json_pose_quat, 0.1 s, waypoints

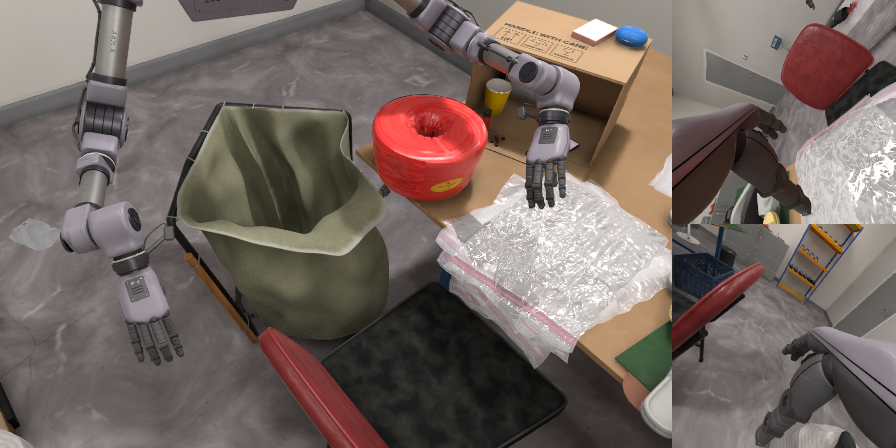R 621 -288 801, 7 7 -100, 99 12 8, 96, tips 15 -12 123, 26 105 124, 5 106 125, -16 106 122, -40 102 103. L 575 527 909, 46 16 -87, -58 80 -16, 93, tips 15 7 125, 25 -101 125, 5 -101 125, -16 -101 122, -39 -97 106. Base. Camera 1310 -186 1746, -66 22 -72, 30 95 2
{"right": {"position": [0.621, -0.288, 0.801], "rotation": [0.005, 0.660, 0.749, 0.048], "gripper": 0.096, "thumb": [0.015, -0.012, 0.123], "index": [0.026, 0.105, 0.124], "middle": [0.005, 0.106, 0.125], "ring": [-0.016, 0.106, 0.122], "little": [-0.040, 0.102, 0.103]}, "left": {"position": [0.575, 0.527, 0.909], "rotation": [0.251, -0.317, 0.915, -0.002], "gripper": 0.093, "thumb": [0.015, 0.007, 0.125], "index": [0.025, -0.101, 0.125], "middle": [0.005, -0.101, 0.125], "ring": [-0.016, -0.101, 0.122], "little": [-0.039, -0.097, 0.106]}, "base": [0.000, 0.000, 0.000]}

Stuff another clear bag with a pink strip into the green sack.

{"right": {"position": [0.621, -0.288, 0.802]}, "left": {"position": [0.585, 0.556, 0.850], "rotation": [0.254, -0.333, 0.908, 0.017], "index": [0.026, -0.101, 0.125], "middle": [0.005, -0.100, 0.125], "little": [-0.039, -0.099, 0.105]}, "base": [-0.001, 0.000, -0.001]}
